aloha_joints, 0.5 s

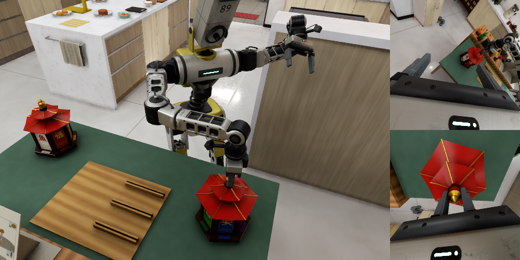R joints 93 19 -88 63 -89 94 161, 558 -120 258, 0 -1 -100, -89 46 0, 28. L joints 108 105 -51 134 -64 79 39, 304 311 496, 74 -32 -59, -15 -94 32, 110. Torso joints 455. Base. Camera 1049 -472 953, -71 31 -63, 37 93 3
[1.882, 1.829, -0.895, 2.343, -1.119, 1.372, 0.684, 1.00, 1.626, 0.340, -1.533, 1.099, -1.555, 1.647, 2.806, 0.25, 0.455, 0.000, 0.000, 0.000]

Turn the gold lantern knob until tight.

[1.882, 1.828, -0.895, 2.343, -1.119, 1.373, 0.685, 1.00, 1.623, 0.340, -1.534, 1.097, -1.557, 1.644, 2.857, 0.36, 0.455, 0.000, 0.000, 0.000]
